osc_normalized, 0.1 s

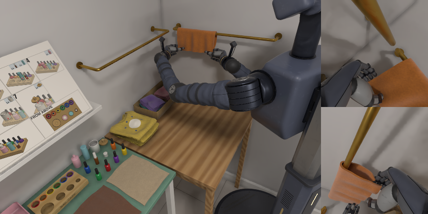R 610 -34 352, 92 40 3, 40 -90 -18, 34, tips 15 23 124, 21 71 125, 4 72 126, -12 72 121, -27 74 110. L 785 62 345, 5 -100 -8, -99 -6 10, 46, tips 15 -16 124, 21 -77 125, 4 -77 125, -13 -78 121, -28 -80 109. Base. Camera -399 727 858, 75 -32 -58, -44 -90 -8

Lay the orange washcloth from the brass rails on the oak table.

[0.000, 0.000, 0.000, 0.000, 0.000, 0.000, 0.47, 0.000, 0.016, 0.000, 0.000, -0.016, 0.000, 0.000, -0.019, 0.000, 0.000, -0.013, 0.000, 0.000, -0.013, 0.000, 0.000, 0.000, 0.000, 0.000, 0.000, 0.000, 0.21, 0.000, -0.015, 0.000, 0.000, 0.013, 0.000, 0.000, 0.016, 0.000, 0.000, 0.016, 0.000, 0.000, 0.019, 0.000, 0.000, 0.000, 0.000]
